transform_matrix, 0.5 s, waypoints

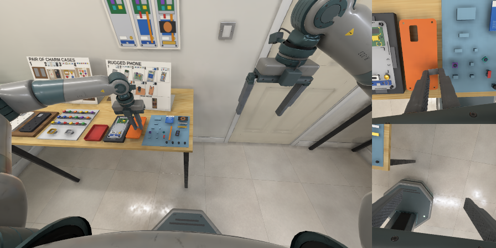R 466 -234 1088, 0 0 -100, 0 -100 0, 128. L 555 285 865, -1 0 -100, 11 -99 0, 19. Base. Camera 134 4 1381, 66 3 -75, 5 -100 0
right matrix: 1.000 0.000 -0.001 0.466 0.000 -1.000 0.003 -0.234 -0.001 -0.003 -1.000 1.088; gripper: 0.128
left matrix: 0.994 0.114 -0.006 0.555 0.114 -0.994 -0.003 0.285 -0.006 0.002 -1.000 0.865; gripper: 0.019
base: 0.000 0.000 0.000

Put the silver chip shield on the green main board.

right matrix: 1.000 0.000 -0.001 0.467 0.000 -1.000 0.002 -0.234 -0.001 -0.002 -1.000 1.088
left matrix: 0.999 0.036 0.004 0.626 0.036 -0.999 0.003 0.386 0.004 -0.003 -1.000 0.867; gripper: 0.017
base: 0.000 0.000 0.001
